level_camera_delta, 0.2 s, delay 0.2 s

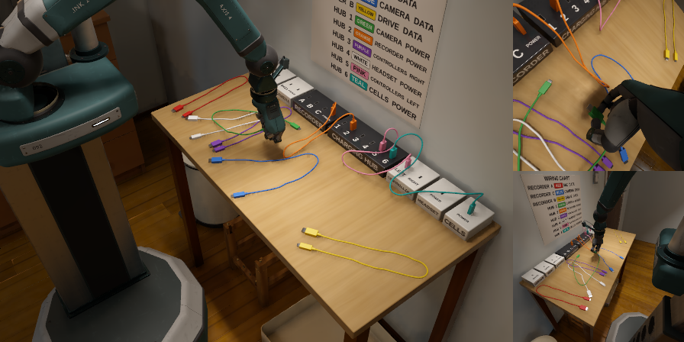R -20 837 1057, -31 80 51, 44 60 -67, 5, tips 18 33 106, 18 61 108, 6 45 63. Base. Camera 897, -3 68 73, 100 5 0

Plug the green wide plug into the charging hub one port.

R507495491502469485495t500503499i501496498m500500500 B500500500
